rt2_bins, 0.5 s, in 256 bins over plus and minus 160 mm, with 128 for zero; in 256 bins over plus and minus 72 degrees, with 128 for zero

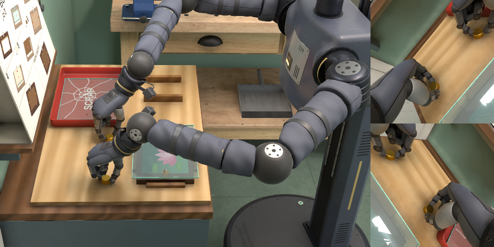R 659 29 31, 0 0 -100, 96 27 0, 8, tips 15 30 123, 16 63 125, 7 44 67, -9 40 60, -21 40 54. L 683 206 31, 0 0 -100, -88 47 0, 8, tips 15 -31 124, 15 -63 124, 6 -44 68, -10 -40 60, -21 -40 54. Base. Camera 755 1415 1092, -18 -79 -59, -98 20 3

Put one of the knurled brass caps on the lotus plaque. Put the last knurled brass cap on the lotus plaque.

0 117 130 157 128 128 128 255 128 128 128 128 128 128 128 129 125 127 129 127 128 129 127 118 130 157 128 128 128 255 128 128 128 128 128 128 128 127 125 128 127 127 128 127 126 128 128 128
